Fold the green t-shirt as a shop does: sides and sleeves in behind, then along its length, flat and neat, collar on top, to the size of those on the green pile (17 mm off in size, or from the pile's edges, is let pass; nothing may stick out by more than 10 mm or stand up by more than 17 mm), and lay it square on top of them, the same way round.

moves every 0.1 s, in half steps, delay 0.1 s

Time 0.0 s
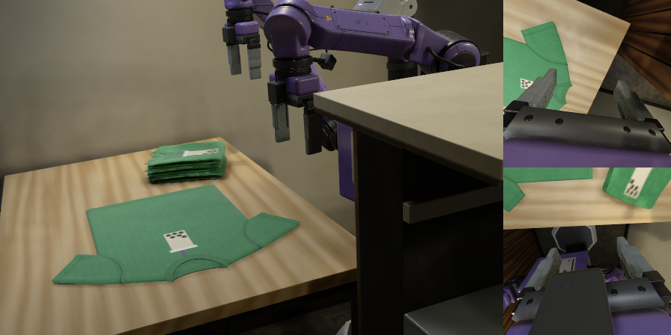C519 R490565610500600500451500587094e521554675 L515581502500600500549500413094e591550529

hold
R500496500 L500496500
R500488500e500488500 L500488500e500488500
R500474500e498474501 L500476500e500474500
R500460500e496460502 L500462500e502458499
R501450502e502450499 L500448500e500452500
R500438500e510442493 L500438500e496450502
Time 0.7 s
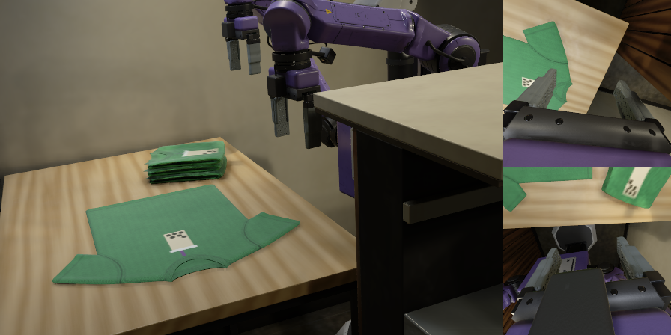C519 R490561610500600500451500587094e521550675 L515577502500600500549500413094e591546529

R502438499e510442493 L500438500e496450502
R502442499e505446496 L500444500e498450501
R500450500e500450500 L500448500e500450500
R498450501e500450500 L500450500e500450500
R500450500e502450499 L500448500e500450500
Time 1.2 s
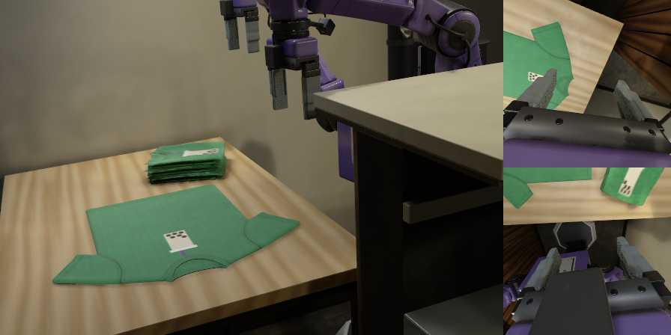C519 R490548610500600500451500587094e523537674 L515564502500600500549500413094e590535529

R500448500e502450499 L500448500e500450500
R502448499e502450499 L502448499e500450500
R500452500e499452503 L500454500e502450499
R500450500e498450501 L500452500e500450500
R500452500e497452504 L500452500e502450499
